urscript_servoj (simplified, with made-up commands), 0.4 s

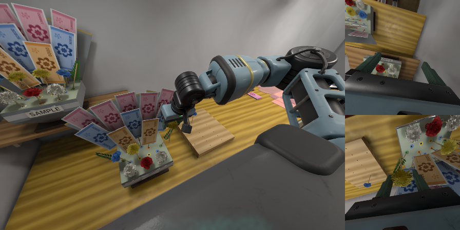R joints 118 51 -106 130 -99 72 -98, 395 -180 300, 35 11 -93, 0 99 11, 53. L joints 138 35 -107 53 -68 115 -162, 500 358 570, 0 1 -100, 1 100 1, 110. Torso joints 517. Base. Head -26 41. Camera 88 -37 649, 68 -33 -66, -43 -90 0
right: servoj([2.0641, 0.8866, -1.8532, 2.2713, -1.7289, 1.2515, -1.7072])
right: rq_move(132)
left: servoj([2.4013, 0.6024, -1.8670, 0.9213, -1.1844, 2.0102, -2.8318])
left: rq_move(0)
set_torso([0.517])
set_base([0.000, 0.000, 0.0000])
set_head([-0.4490, 0.7203])

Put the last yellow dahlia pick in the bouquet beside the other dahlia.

right: servoj([2.0298, 0.6302, -1.8206, 2.1955, -1.7499, 1.2537, -1.5065])
right: rq_move(145)
left: servoj([2.4008, 0.6022, -1.8668, 0.9221, -1.1839, 2.0097, -2.8307])
set_base([0.000, 0.000, -0.0004])
set_head([-0.4480, 0.7200])
